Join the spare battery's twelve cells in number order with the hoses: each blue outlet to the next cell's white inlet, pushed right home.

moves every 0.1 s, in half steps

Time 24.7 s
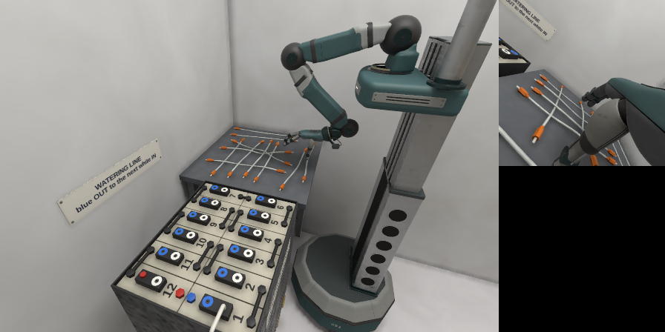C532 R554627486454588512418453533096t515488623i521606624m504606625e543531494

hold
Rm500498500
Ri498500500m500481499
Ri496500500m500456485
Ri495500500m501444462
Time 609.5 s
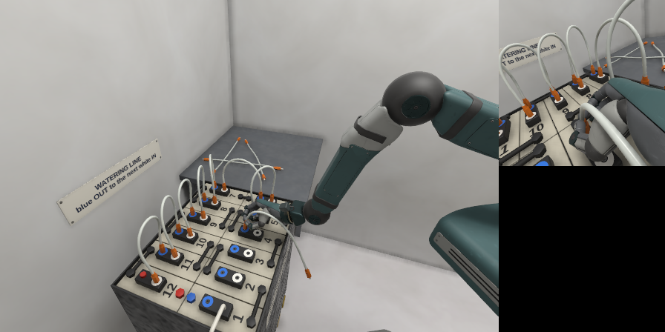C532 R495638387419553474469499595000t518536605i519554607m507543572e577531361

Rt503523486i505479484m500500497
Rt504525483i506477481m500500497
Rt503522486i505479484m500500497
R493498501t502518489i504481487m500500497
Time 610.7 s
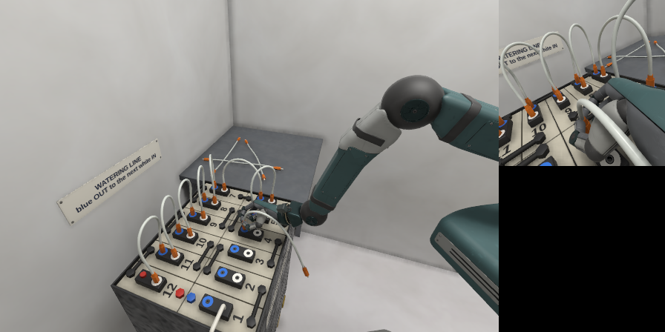C532 R493639387419552473468499595000t518536605i519553607m507544563e576533361

R502532496t503521487i505480485m500501500
R500534496t503523486i505478484
R501530494t503525484i505476482
Ri505477483
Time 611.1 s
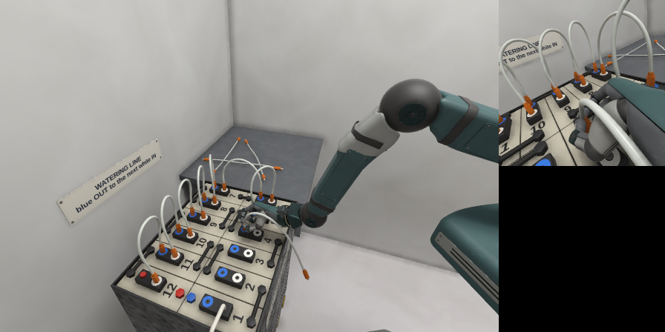C532 R493640387419552473468499595000t519537604i519553606m507545563e576534361

hold
Ri505477484
R505528496498500499500
hold
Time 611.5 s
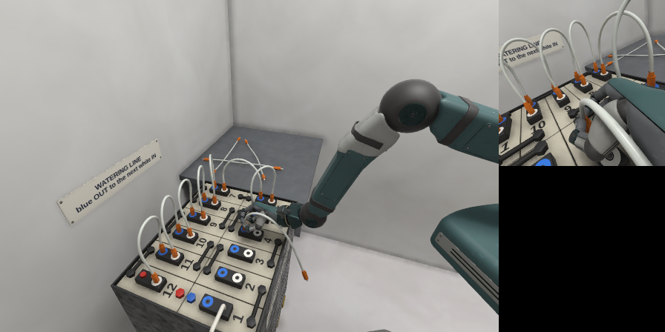C532 R493640386419553473468499595000t519537603i520553605m507545563e576534361

hold
R502514496
R500502500
R500500500
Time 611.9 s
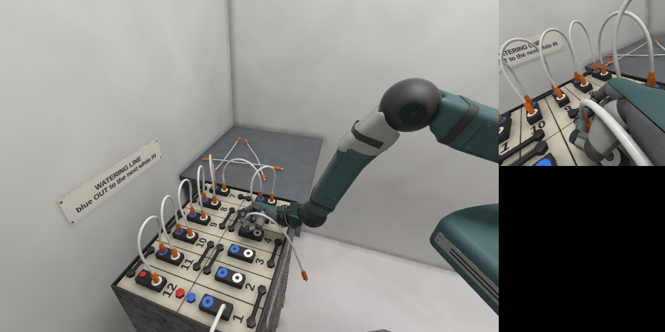C532 R493640386420553473468500595000t519537604i519553606m507545563e576533361

hold
hold
hold
hold
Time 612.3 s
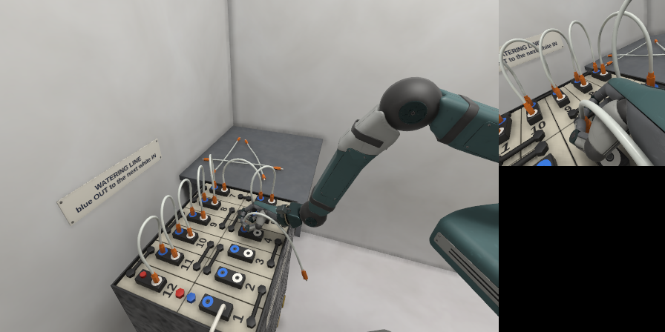C532 R493640386420553473468500595000t518537604i519554606m507545563e576533361

hold
Rt503522486i505479485m500500501
Rt501510495i502492494m500499505
Rt499494501i499509500m500499506
Rt499489503i498515501m499499509
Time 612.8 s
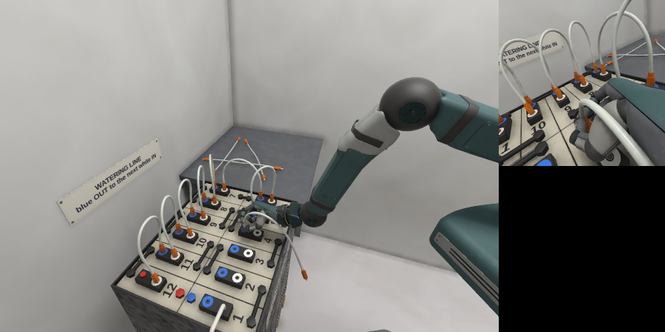C532 R493640386419553473468500595000t518536604i519555606m507544567e576533361

Rt499488503i497516501m499499507
Rt499491502i498510501
Rt500497500i500502501m500500502
hold
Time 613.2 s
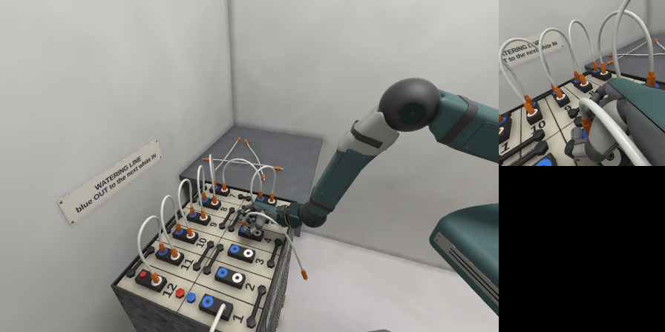C532 R493640386419553473468500595017t517525607i517570607m506543574e576534361

R507492504500502500500
R521476511i500499500
R538456518500506500500
R553440524500508500500
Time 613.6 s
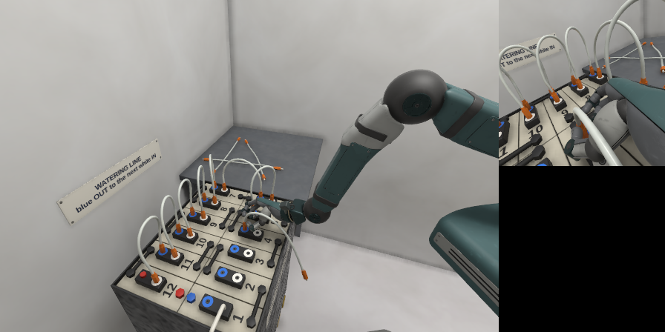C532 R497636388419553475470500595016t517525607i517568608m506544574e578529362

R567438523500508496500
R584452514498506487500
R595470501498504478500
R600486493496502470500
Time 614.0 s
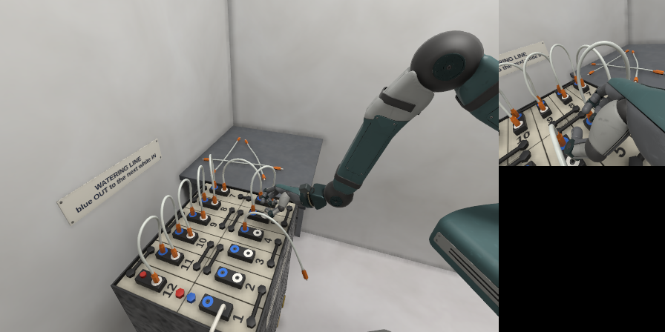C532 R513626392422559478475503597016t517525607i517568608m506544574e587513363

R598500487494500465500
R598510483494498465500
R597516480492496464500
R596518479492496464500
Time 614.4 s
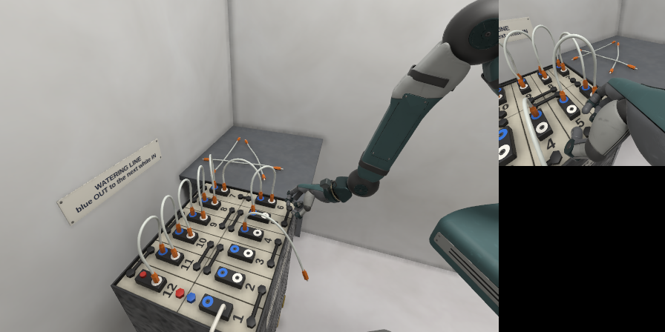C532 R534628388438575475476513596016t517525607i517568608m506544574e596502362

R597520477490496465500
R597522477490496465500
R593520480489496467500
R587516481489498469500
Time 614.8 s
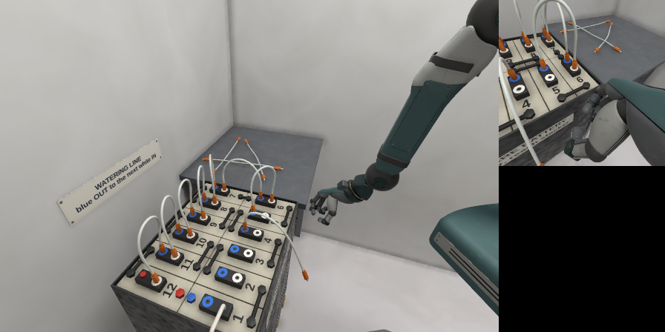C532 R554632383458585468478525594016t517525607i517568608m506544574e603496361

R577512485490498476500
R560508489492500482500
R539504496495500488500
R517502498497500494500
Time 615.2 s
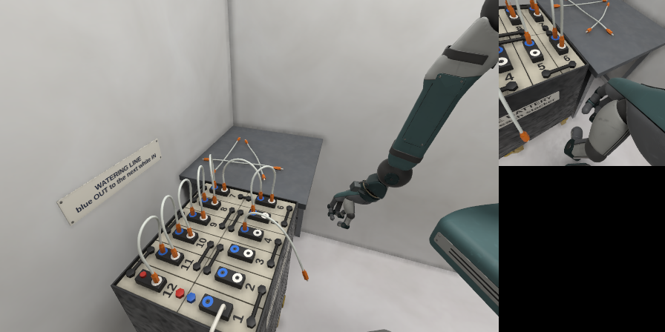C532 R567634381469588463482533593016t517525607i517568608m506544574e607494362

hold
hold
hold
R492518493500496500500
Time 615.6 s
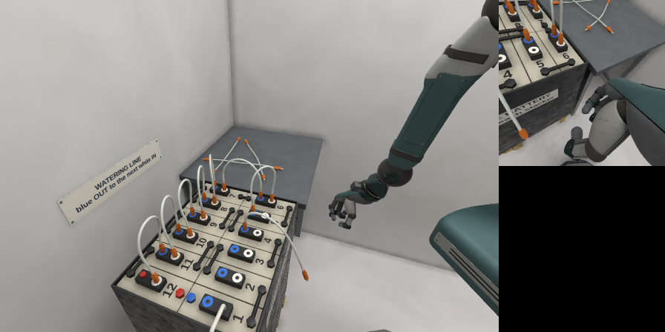C532 R567634381470588463482534593016t517525607i517568608m506544574e607494362

R484540484500494500500
R475562475500494504500
R472576469501498510500
R470586463501504519500
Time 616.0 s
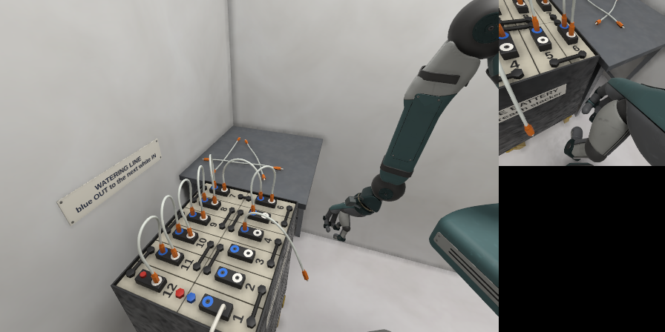C532 R563645376469587462478533592016t517525607i517568608m506544574e597504365

R471590461501510528500
R470590463499514531500
R470586463496514532500
R470574468495510529500
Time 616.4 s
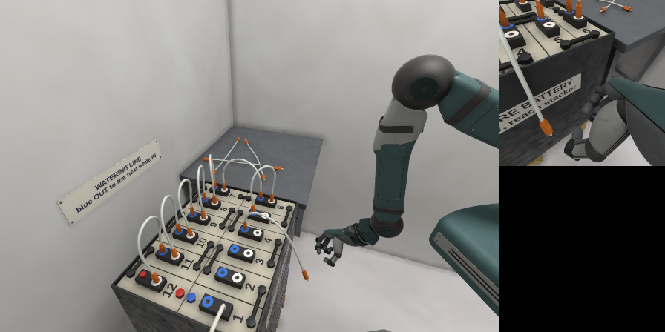C532 R556663369450579464479529593016t517525607i517568608m506544574e581528366

R470560472496508525500
R473540479497504519500
R480522487498502512500
R489508494
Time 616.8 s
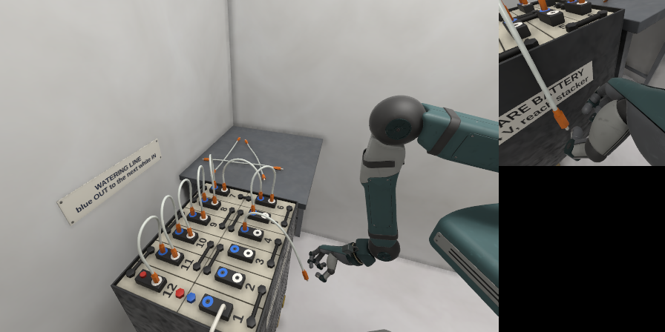C532 R550672364439571464479529593016t517525607i517568608m506544574e574543363

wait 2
R500500500
R498500499
R487498495500498500500
R475496491499496502500
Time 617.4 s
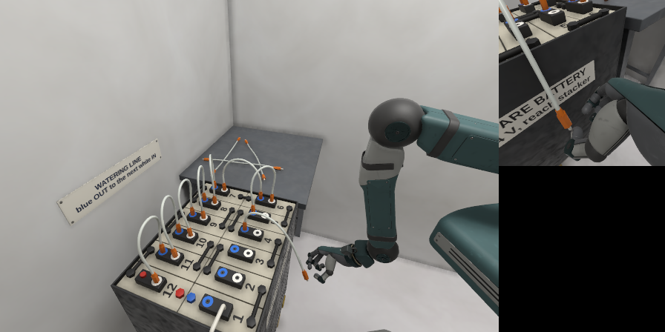C532 R548672364438570464478529593016t517525607i517568608m506544574e574543363

R470500488499496502500
R473504490500496500500
R481504494500496500500
R488502496
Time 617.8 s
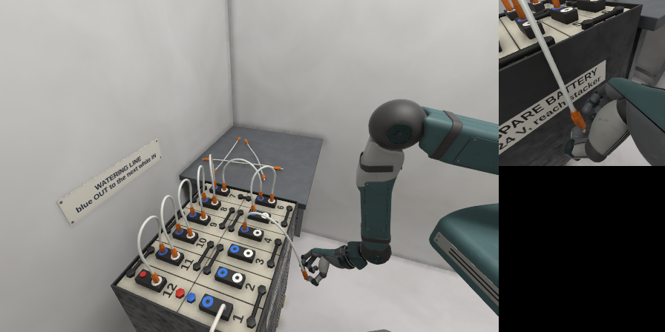C532 R543673362439569462475529592016t517525607i517568608m506544574e573543360

R495502497
hold
R500500500
hold
Rt500505500i500495500
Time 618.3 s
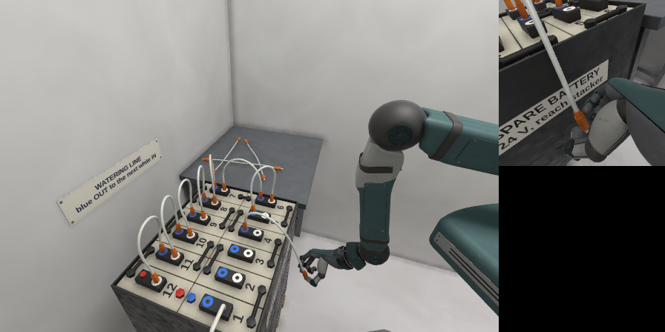C532 R542673361439569462475529592016t517525607i517568608m506544574e572543359

hold
Ri501495500
Ri501494500
Rt500502500i501494500
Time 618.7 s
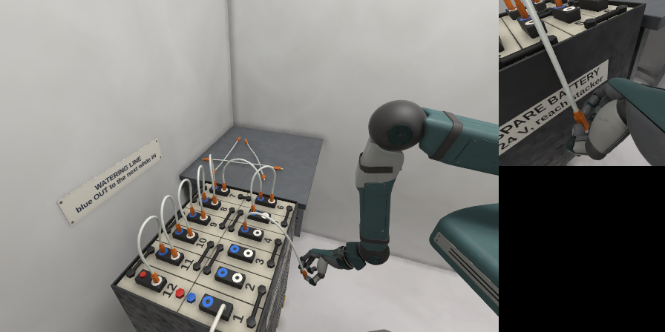C532 R542673361439569462475529592008t517530607i518562608m506543574e572543359

Ri500494500
Rt500503500i500494500
Rt500503500i500494500
Rt501509495i502491494m500500499
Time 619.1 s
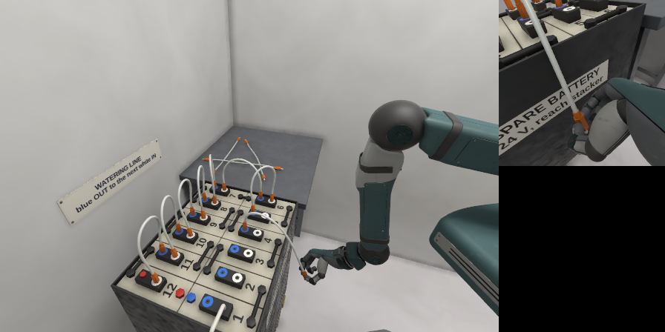C532 R542673361439569462475529592004t517532607i518557609m506543574e572543359

Rt502519488i504483486m500500497
Rt504526482i506477480
R500494500t503524484m500500497
R500490500t503525484i506475481m500500497
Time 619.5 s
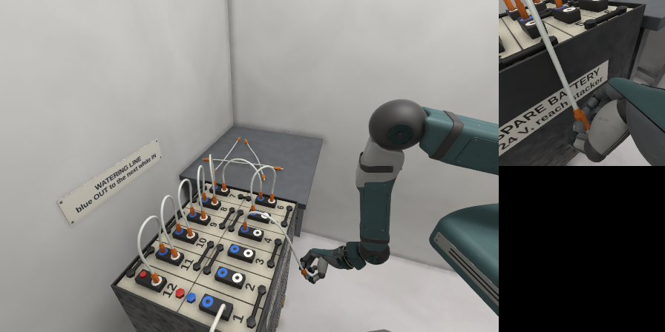C532 R542672361439569462475529592001t519534605i519557608m506544570e573543359

R500486500m500500497
R500484500i506475480m500500497
hold
Ri506475479m500500497
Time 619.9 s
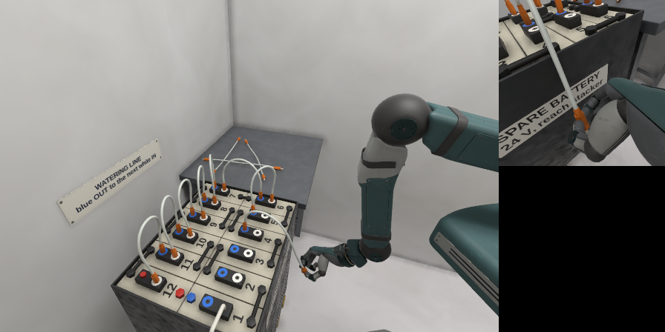C532 R542670361439569462475529592000t519535606i519557609m506544567e573540359

hold
Rm500500497
R500496500
R500476500501500503500
R499452502503500506500m500501499
